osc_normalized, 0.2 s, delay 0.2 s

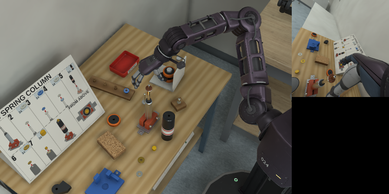R 297 -474 280, 0 0 -100, 96 -28 0, 81, tips 13 -10 103, 20 89 104, 5 89 105, -8 34 55, -18 33 50. Base. Camera 752 194 1283, -33 -50 -80, -83 55 0

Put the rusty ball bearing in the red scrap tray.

[-0.004, 0.004, -0.033, 0.000, 0.000, 0.000, -0.36, 0.000, 0.000, 0.000, -0.001, -0.043, 0.002, 0.000, -0.053, 0.001, 0.000, 0.000, 0.000, 0.000, 0.000, 0.000, 0.000, 0.000, 0.000]
